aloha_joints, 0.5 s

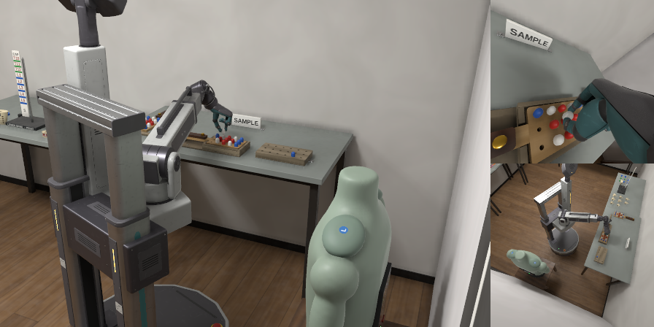R joints -30 102 75 -31 -79 55, 628 241 877, 1 0 -100, 91 -42 1, 0, tips 15 34 121, 16 60 122, 7 33 70, -8 29 64, -17 31 57. Torso joints 465. Base. Camera -931 -1347 1673, 67 62 -40, 69 -73 2
[-0.527, 1.772, 0.075, -0.533, -1.386, 0.959, 0.00, 0.015, 0.034, 0.121, 0.016, 0.060, 0.122, 0.007, 0.033, 0.070, -0.008, 0.029, 0.064, -0.017, 0.031, 0.057, 0.465, 0.000, 0.000, 0.000]

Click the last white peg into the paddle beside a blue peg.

[-0.606, 1.729, 0.077, -0.556, -1.390, 1.048, 0.00, 0.017, 0.049, 0.116, 0.019, 0.044, 0.117, 0.007, 0.032, 0.071, -0.008, 0.029, 0.063, -0.016, 0.031, 0.058, 0.465, 0.000, 0.000, 0.000]
